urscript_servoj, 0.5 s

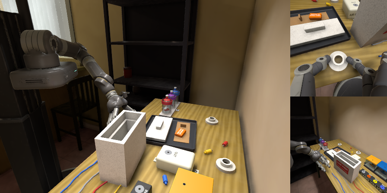R joints -88 96 -52 140 -26 -35 -110, 450 -60 33, 48 -50 -72, -71 -71 2, 47, tips 0 -36 176, 30 125 157, 0 34 178, -30 125 157. Torso joints 857. Base. Camera 477 -831 478, 7 93 -35, 100 -8 -1
servoj([-1.5314, 1.6812, -0.9014, 2.4449, -0.4567, -0.6102, -1.9281])
rq_move(177)
set_thumb([0.000, -0.036, 0.176])
set_index([0.030, 0.125, 0.157])
set_middle([0.000, 0.034, 0.178])
set_ring([-0.030, 0.125, 0.157])
set_torso([0.857])
set_base([0.000, 0.000, 0.0000])

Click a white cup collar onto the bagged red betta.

servoj([-1.5238, 1.6776, -0.9044, 2.4439, -0.4623, -0.6168, -1.9295])
rq_move(212)
set_thumb([0.000, -0.031, 0.175])
set_index([0.030, 0.123, 0.158])
set_middle([0.000, 0.026, 0.177])
set_ring([-0.030, 0.123, 0.158])
set_base([0.000, 0.000, -0.0002])
